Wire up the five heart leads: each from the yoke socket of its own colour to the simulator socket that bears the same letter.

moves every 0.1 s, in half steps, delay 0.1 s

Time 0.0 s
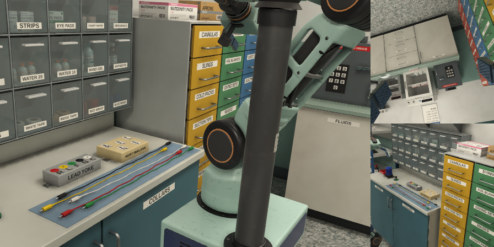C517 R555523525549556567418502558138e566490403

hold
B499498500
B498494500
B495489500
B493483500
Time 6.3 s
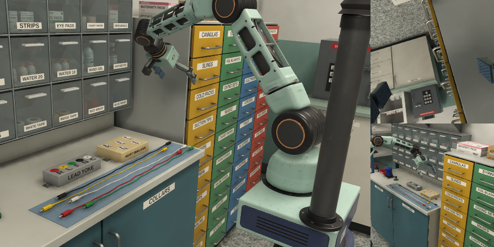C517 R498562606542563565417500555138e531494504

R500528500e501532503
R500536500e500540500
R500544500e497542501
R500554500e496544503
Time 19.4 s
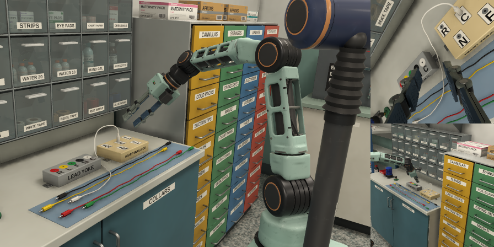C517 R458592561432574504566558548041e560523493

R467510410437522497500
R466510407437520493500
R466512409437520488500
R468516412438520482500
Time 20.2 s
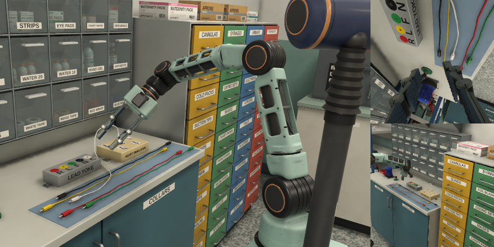C517 R444598522440569459580550466041e551527498

R463554434452516462500
R465558444460514463500
R471556453473510474500e458534529
R476554462485506484500
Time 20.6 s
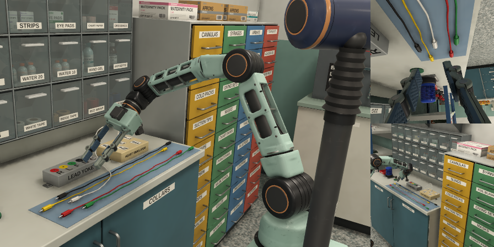C517 R437608509452566443583515446041e539534505

R483540474
R488526483
R495512491500500500500
R499504497
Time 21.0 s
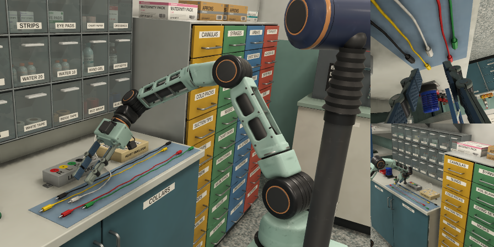C517 R432619501456565438582500442041e534538508

hold
hold
R493510492500500500489
R486522482499500502480
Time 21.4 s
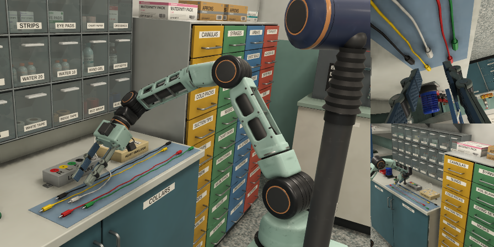C517 R432619501456565438582500442041e534538508

R485532480
R488534483500500500500
R492532489
R496526494
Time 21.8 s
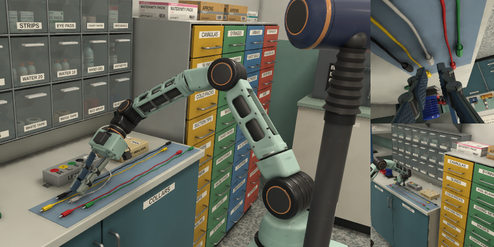C517 R429626497457565438582500443021e531541509

R499518497
R498512499
R500506500
R500504500
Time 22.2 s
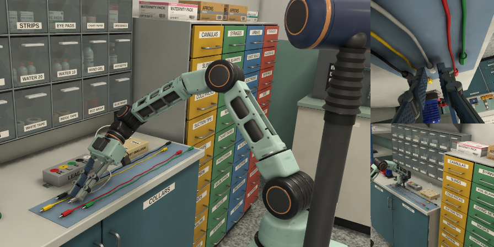C517 R428630496456565438582500443021e529542510

hold
hold
R502500501500500500479
hold
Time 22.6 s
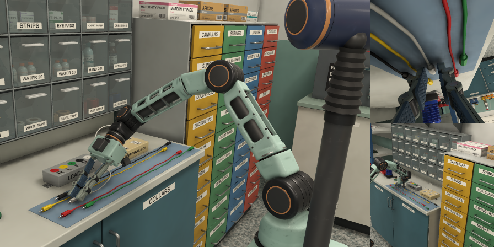C517 R428630496456565438582500443021e529542510

hold
hold
hold
hold
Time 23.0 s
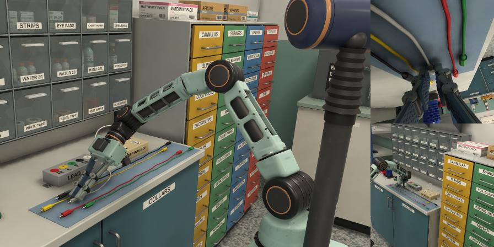C517 R428630496456565438582500443012e529542510

hold
hold
R498464504505498504500
R500430509510496511500
R504420515524492524500
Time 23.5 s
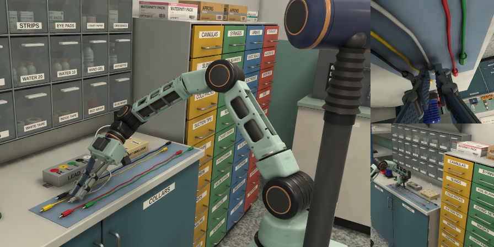C517 R428627497456565438582502443011e530541509

R501426521537488535500
R502434528544484538500
R501442531549484536500
R499450539551484533500
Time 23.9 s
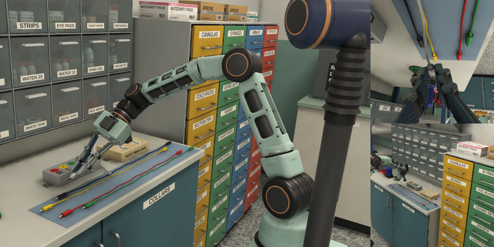C517 R429613500447567448583529452011e541532501

R497454543553482529500
R499458550555482524500
R499462550557482520500
R497464554559482515500
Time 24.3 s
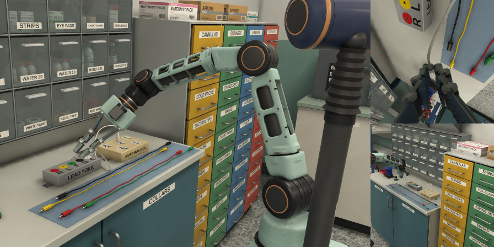C517 R428601510435569470575565486011e549526493

R495468557559482510500
R494472559559480506500
R495476562559480501500
R494480564559480497500
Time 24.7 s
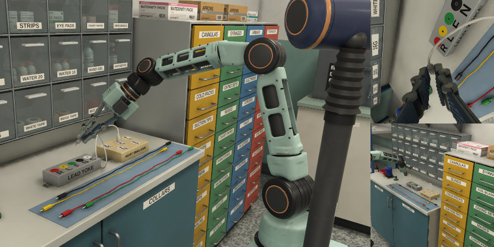C517 R428593523431572492568568528011e551524489

R494482565559480492500
R493490567559478488500
R492498569557478482500
R492512569555476477500
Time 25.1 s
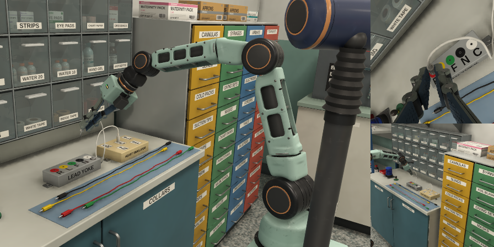C517 R426590535434574511564548560011e549524488

R494526564551478475500
R497554549538484480500
R496576531526488486500
R498580514512494493500
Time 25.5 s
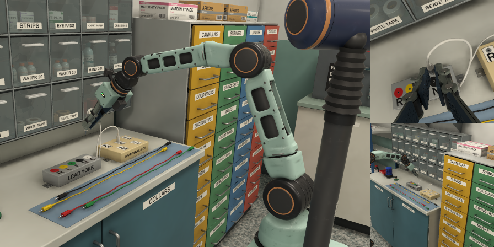C517 R425596551443576531555506583011e542528491

R501566503504498497500
R502546501
R500532500
R501516498
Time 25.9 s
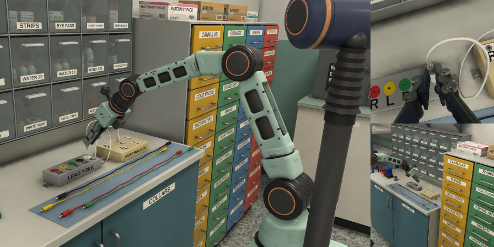C517 R424610553445576534552499585011e538530492

hold
hold
hold
R499510502501500498500
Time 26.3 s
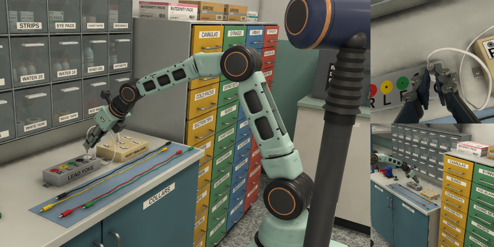C517 R424612553445576534552500585011e537530493

R501518503
R501520503503500499500
R502516501
R499514497
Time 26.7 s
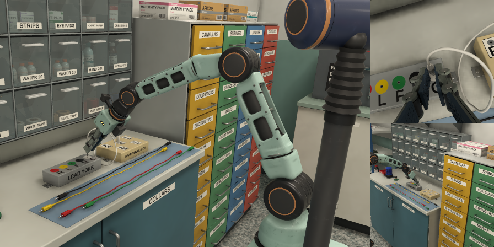C517 R425616553446576535552498585011e536531493

R498512499
R500508500
R500506500498500499500
hold
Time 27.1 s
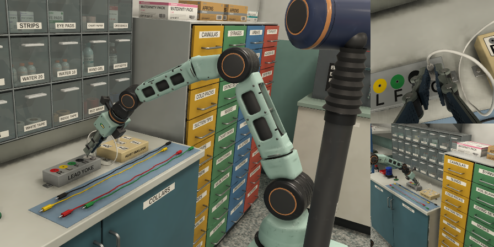C517 R425617553445576535552498585011e535531493

hold
R500518500500500500500
R500530500501500503500
R500536500501500503500
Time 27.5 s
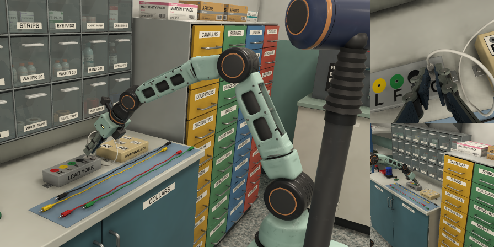C517 R425618553445576535552498585011e535531493

R501540498500500500500
R501542498
hold
R501520498495500491500
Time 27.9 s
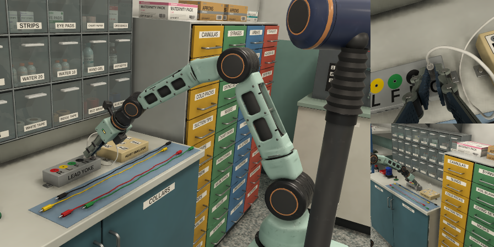C517 R425620553442572537552498585011e534531492

R500508500494500489500
R500500500493500490500
R500494500
R501492498
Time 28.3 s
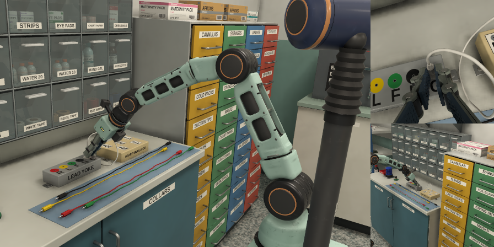C517 R424620553446576535552498585011e534531493

hold
R501492498500500500500
hold
hold
R503496499499500502512
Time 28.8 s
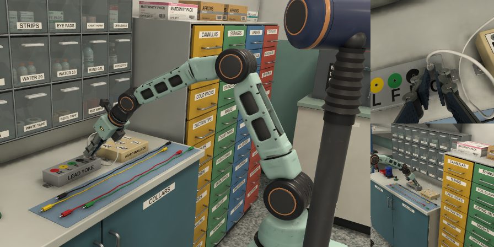C517 R424620553446577535552498585011e534532493

R505492498
R522470486
R539448474
R552424465496502503500
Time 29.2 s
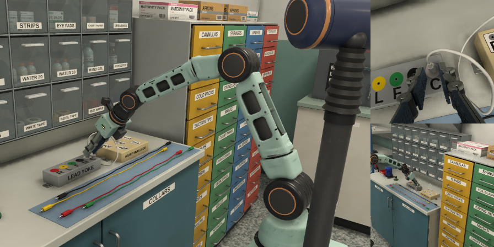C517 R426617552446577535552499585023e537530492

R560416462490506507500
R555428468473514516500
R544442472455520525503
R531456471446522525500
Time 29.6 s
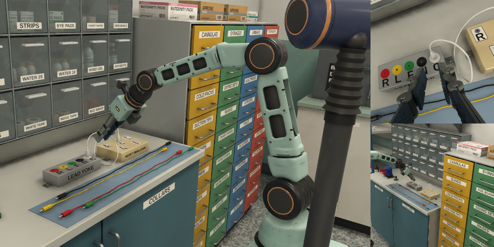C517 R438600544442576530557510582023e552522483

R523462460441522521508
R510478451439520518500
R497490446439520513504
R485502447439520507500
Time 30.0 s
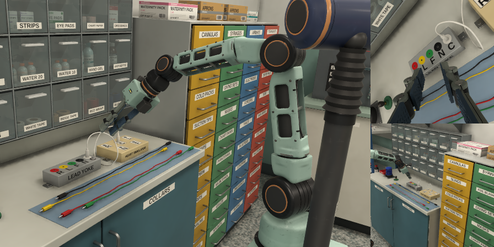C517 R444592536433573509563551558031e560520480

R476510447437520502504
R470516455437518497500
R466518460437518493500
R464524463440516487500
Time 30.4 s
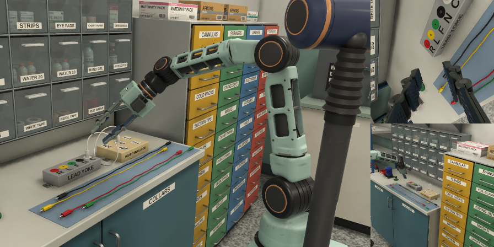C517 R439594524431571485569570519040e556522486

R462530467440516481500
R465536470442516477500e450538565
R469538472445516472500
R472540476446514468500
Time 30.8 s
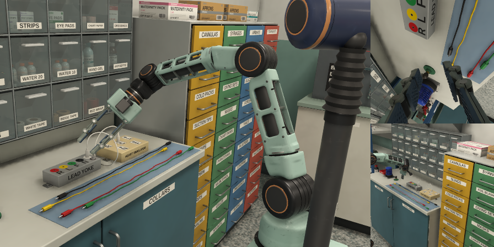C517 R431600516438568462578559479040e546529498

R472542476451514464500
R473544478456512462500
R475540477462510464500
R477544478472510469500
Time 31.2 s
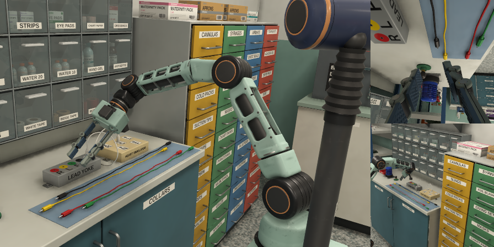C517 R426608512450566444586528456040e532540509

R481544475482506478500
R485536480492504489500
R491526487497502496500
R497510492
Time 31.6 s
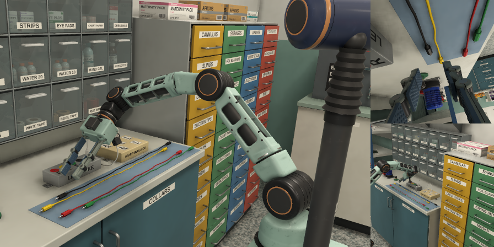C517 R421617507461564434586500449040e523549513

R499504497
hold
hold
R493512490500500500489
R488524483502498501481
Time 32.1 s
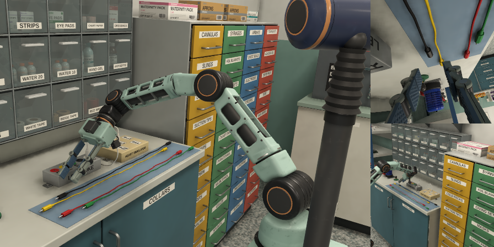C517 R420619506460564434586500448040e522550513

R487530481
R492532485
R493530490
R496524494
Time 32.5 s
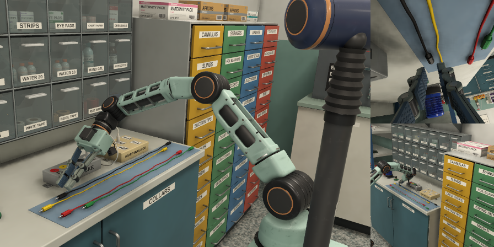C517 R418626502461564434586500449021e520551512

R499518497
R500512500
R500508500
hold
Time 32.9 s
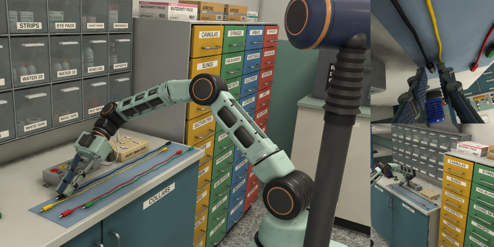C517 R417629501461564434586500449021e519553513

hold
R499504502500500500479
hold
hold
